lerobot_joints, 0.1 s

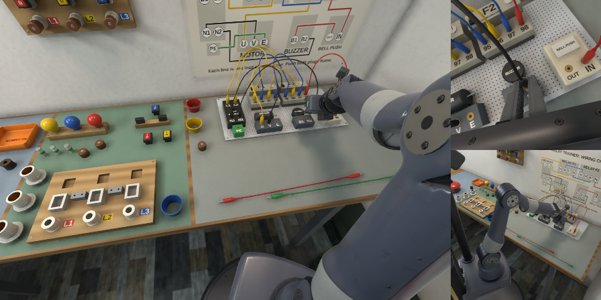R joints -5 26 90 18 27 -27, 616 83 77, 60 20 -77, 31 -95 0, 10. Torso joints 327. Base. Head 20 52. Camera 12 179 545, 58 21 -79, 34 -94 0
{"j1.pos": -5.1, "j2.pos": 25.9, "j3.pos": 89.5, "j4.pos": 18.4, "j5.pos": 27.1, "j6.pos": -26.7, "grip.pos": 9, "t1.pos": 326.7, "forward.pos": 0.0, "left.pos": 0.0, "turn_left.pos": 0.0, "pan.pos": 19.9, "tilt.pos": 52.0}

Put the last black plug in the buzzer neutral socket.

{"j1.pos": -5.1, "j2.pos": 26.0, "j3.pos": 90.2, "j4.pos": 19.3, "j5.pos": 26.0, "j6.pos": -27.6, "grip.pos": 0, "t1.pos": 326.7, "forward.pos": 0.0, "left.pos": 0.0, "turn_left.pos": 0.0, "pan.pos": 19.9, "tilt.pos": 52.0}
